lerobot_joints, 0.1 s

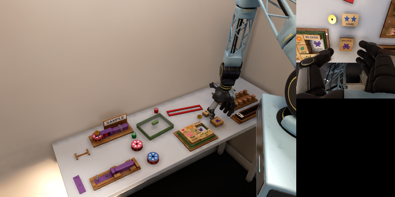R joints 64 59 -1 117 9 1 57, 284 -492 88, 1 -5 -100, -65 -76 3, 73, tips 0 -49 176, 30 47 178, 0 47 178, -30 48 178. Torso joints 777. Base. Camera 302 582 915, 29 -76 -59, -94 -35 0
{"j1.pos": 64.3, "j2.pos": 58.5, "j3.pos": -0.9, "j4.pos": 117.3, "j5.pos": 9.3, "j6.pos": 1.0, "j7.pos": 56.5, "grip.pos": 48, "thumb_x.pos": 0.0, "thumb_y.pos": -49.1, "thumb_z.pos": 175.7, "index_x.pos": 30.3, "index_y.pos": 47.2, "index_z.pos": 178.0, "middle_x.pos": 0.0, "middle_y.pos": 47.2, "middle_z.pos": 178.2, "ring_x.pos": -30.3, "ring_y.pos": 47.5, "ring_z.pos": 178.5, "t1.pos": 777.3, "forward.pos": 0.0, "left.pos": 0.0, "turn_left.pos": 0.0}

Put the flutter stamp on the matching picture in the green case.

{"j1.pos": 63.5, "j2.pos": 60.4, "j3.pos": -2.2, "j4.pos": 114.4, "j5.pos": 10.1, "j6.pos": 4.7, "j7.pos": 57.1, "grip.pos": 48, "thumb_x.pos": 0.0, "thumb_y.pos": -49.3, "thumb_z.pos": 175.7, "index_x.pos": 30.3, "index_y.pos": 47.6, "index_z.pos": 178.1, "middle_x.pos": 0.0, "middle_y.pos": 47.5, "middle_z.pos": 178.3, "ring_x.pos": -30.3, "ring_y.pos": 47.8, "ring_z.pos": 178.5, "t1.pos": 777.5, "forward.pos": 0.0, "left.pos": 0.0, "turn_left.pos": 0.0}
